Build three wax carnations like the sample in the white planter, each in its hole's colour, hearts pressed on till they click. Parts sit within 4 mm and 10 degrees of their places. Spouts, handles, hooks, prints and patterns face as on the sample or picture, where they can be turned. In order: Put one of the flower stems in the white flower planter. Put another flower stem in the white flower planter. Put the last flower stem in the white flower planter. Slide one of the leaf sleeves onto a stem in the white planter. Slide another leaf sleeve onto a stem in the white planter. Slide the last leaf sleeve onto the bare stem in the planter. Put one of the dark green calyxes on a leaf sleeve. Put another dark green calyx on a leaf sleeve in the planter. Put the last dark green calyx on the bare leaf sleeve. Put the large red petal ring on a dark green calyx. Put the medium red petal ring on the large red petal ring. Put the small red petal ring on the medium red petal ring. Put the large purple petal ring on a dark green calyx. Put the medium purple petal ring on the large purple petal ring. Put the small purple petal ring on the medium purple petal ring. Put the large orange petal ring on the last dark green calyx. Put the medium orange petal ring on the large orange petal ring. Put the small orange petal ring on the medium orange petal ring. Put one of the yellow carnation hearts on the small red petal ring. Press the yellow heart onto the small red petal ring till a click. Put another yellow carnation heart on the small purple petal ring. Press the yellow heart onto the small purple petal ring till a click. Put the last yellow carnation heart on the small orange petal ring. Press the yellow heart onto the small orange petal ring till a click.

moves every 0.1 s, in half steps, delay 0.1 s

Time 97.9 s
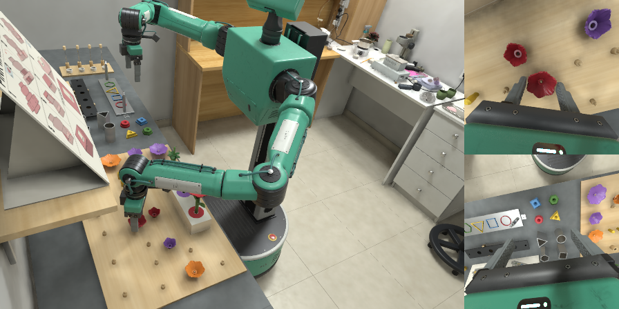C538 R424664571500600500550500413110e425628662 L456718430500600500501500400058e549653421

hold
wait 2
L502496501
L502494501
L502490501
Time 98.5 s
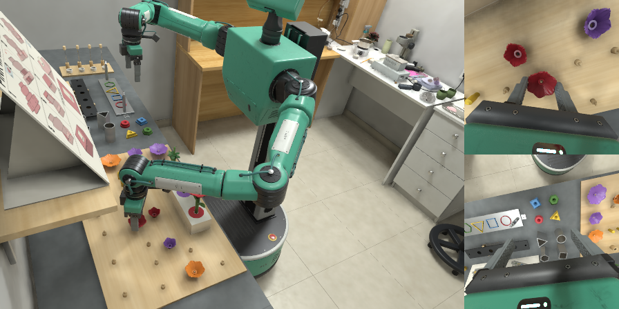C538 R423664571500600500550500413110e425628662 L457718430500600500501500400052e549653421

L502490501
L502490501
L502490501
L502488501
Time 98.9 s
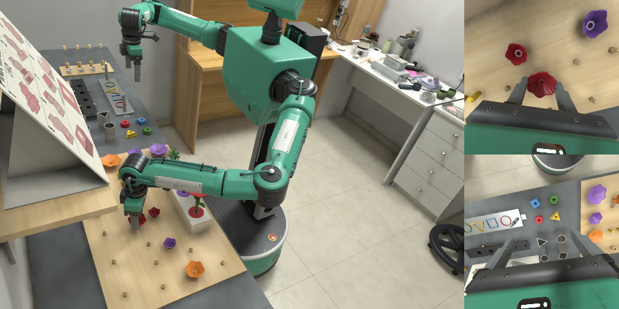C538 R424664571500600500550500413110e425628662 L457716430500600501501501400052e549653421

L501484503
L501472503
L504456501
L510426501
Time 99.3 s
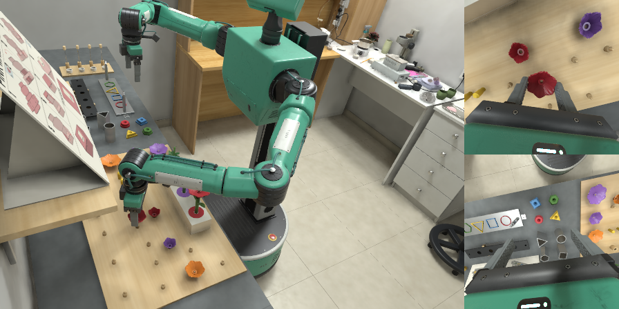C538 R423664571500600500550500413110e425628662 L456711430500600500500500400052e549651420

L521396505e512454489
L548386513
L574392520498500499500
L595412525
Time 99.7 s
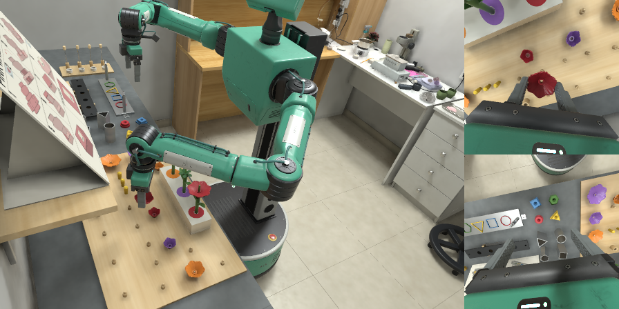C538 R423664571500600500550500413110e425628662 L464690432500600500501500400052e554643418

L608432530
L612448531
L608460530e583480493
L581482522
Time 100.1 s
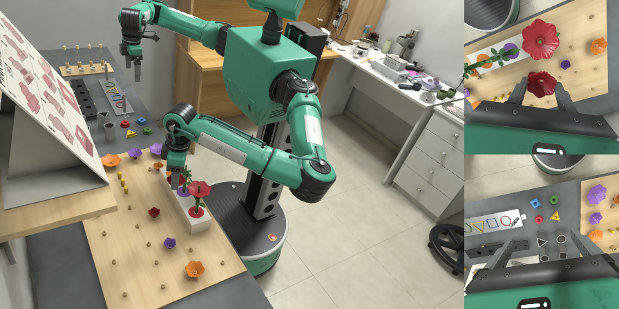C538 R424664571500600500550500413110e425628662 L487675439499600499500499400052e573638414

L550498515
L523504508
hold
hold
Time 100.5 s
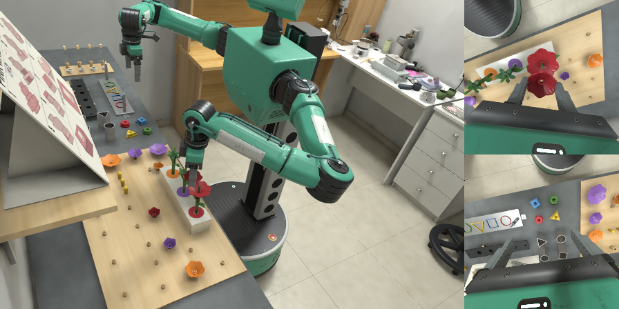C538 R424664571500600500550500413110e425628662 L496674441500600499500499400052e584636414

hold
L514500503
L524502504
L525502502
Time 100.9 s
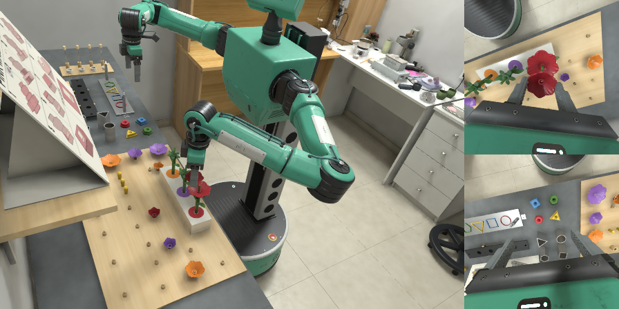C538 R423664571500600500550500413110e425628662 L498675441500600500500500400052e585636414

L520504503
L514504503
L510504501498500499500
L506510500
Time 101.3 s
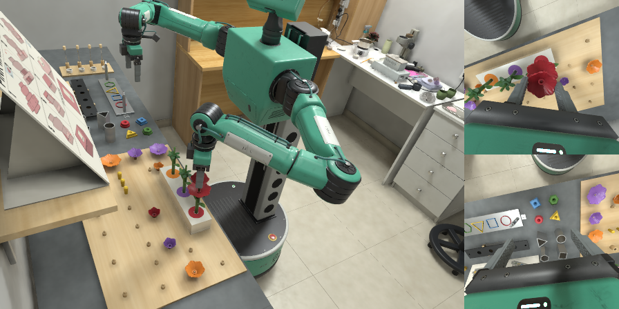C538 R424664571500600500550500413110e425628662 L502676442500600499500499400052e589636414

L504516501
L501520503
L501524503
L502522501
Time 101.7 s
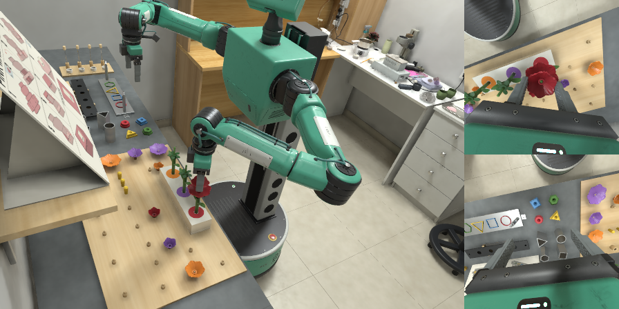C538 R424664571500600500550500413110e425628662 L502680442500600499500499400052e590637415

L502516501
hold
hold
hold
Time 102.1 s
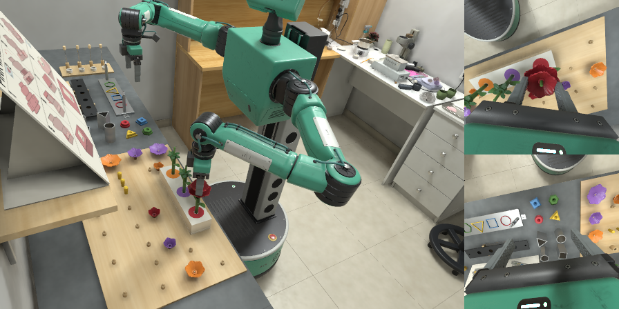C538 R424664570500600500550500413110e425628662 L502683442501600499500499400052e590639415

L502498501500500500511
hold
hold
hold
L499490502500498500500
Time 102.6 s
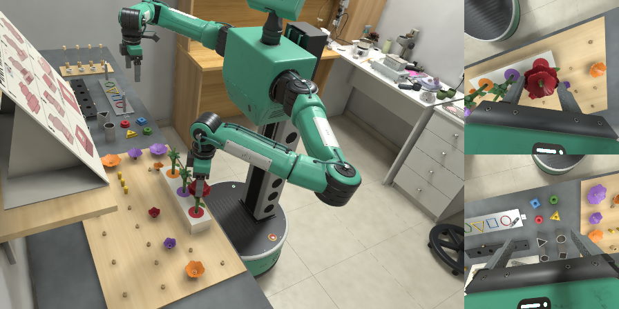C538 R424664571500600500550500413110e425628662 L502683442501600499500499400063e590639415

L497472501500496500500
L475466504500486500500
L439472506500468500500
L409500506499452502500
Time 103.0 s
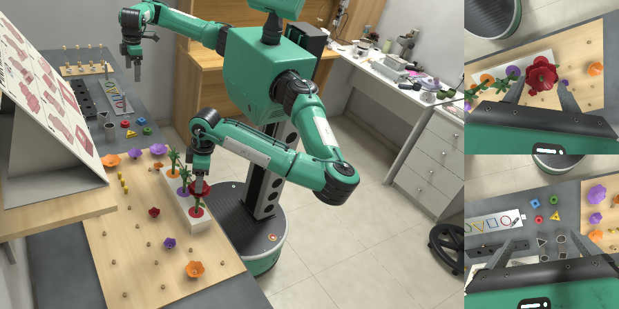C538 R424664571500600500550500413110e425628662 L500679442501600499506499400063e587638414

L395540508499442502500e401512505
L402574508500436500500
L417594507499432502500
L439608506499438502500
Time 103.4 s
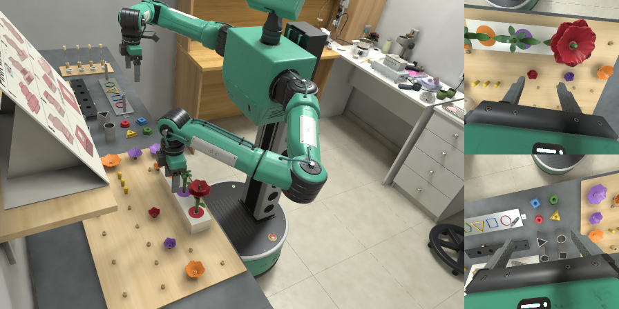C538 R423664571500600500550500413110e425628662 L478686443501600500547499412063e566641415

L463612504499448502500
L482598502499464504500
L496568501499482504500e494526506
L502536501499492502500
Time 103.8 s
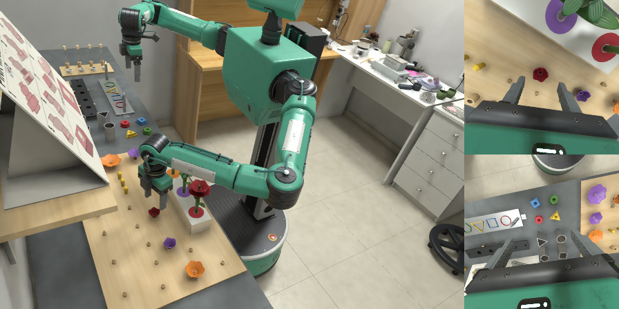C538 R423664571500600500550500413110e425628662 L468709443501600500577500436063e558651418

L504512501
hold
hold
L501510498500500500481
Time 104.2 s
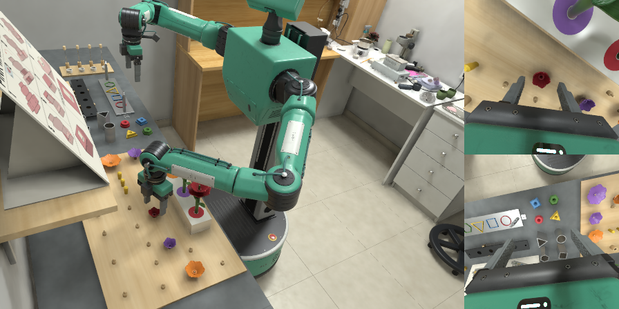C538 R424664571500600500550500413110e425628662 L468714444500600500579500439063e558653418

L499522497
L501524498
L502518501
L502508501
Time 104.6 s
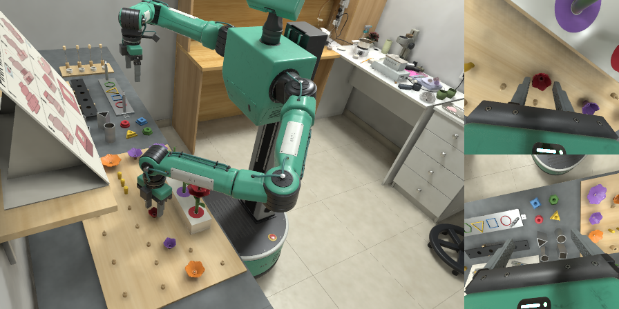C538 R423664571500600500550500413110e425628662 L468718443500600500579500439044e557654419

L502502501
hold
hold
L502498501500500500493
hold
